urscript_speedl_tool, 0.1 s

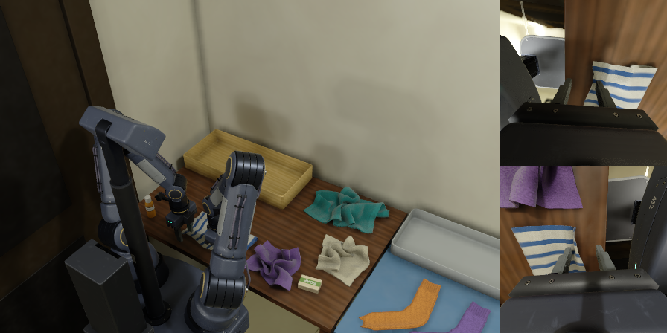R -161 1336 1209, 1 100 0, -57 1 -82, 47. L -302 1337 1300, 0 100 1, 57 -1 82, 46. Base. Camera 1376, -3 63 78, 100 5 0

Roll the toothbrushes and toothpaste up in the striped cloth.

speedl(in_tool([-0.015, -0.050, -0.025, 0.00, 0.00, 0.00]), a=5) # right
rq_move(84) # right
speedl(in_tool([-0.021, 0.053, -0.032, 0.00, 0.00, 0.00]), a=5) # left
rq_move(84) # left
set_base([0.000, 0.000, 0.00])
